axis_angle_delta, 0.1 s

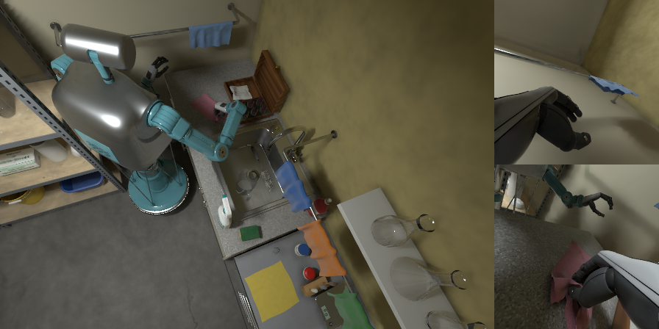R 410 -291 24, 2 8 -100, 26 96 8, 0, tips 15 43 122, 21 55 124, 4 55 123. L 467 100 160, 97 -24 -3, -3 0 -100, 33, tips 15 -23 124, 21 -71 125, 4 -71 125. Base. Camera -370 -675 1278, 42 6 -91, 45 -88 15

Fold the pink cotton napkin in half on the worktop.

right position: 0.1 0.3 1.1; rotation: -0.96 0.28 -0.01 2.1; thumb: 0.1 1.2 -0.5; index: -0.1 -0.9 -0.3; middle: 0.0 -0.2 -0.1
left position: 0.0 0.0 0.0; gripper: 3.3; thumb: 0.0 0.0 0.0; index: 0.0 0.1 0.0; middle: 0.0 0.0 0.0
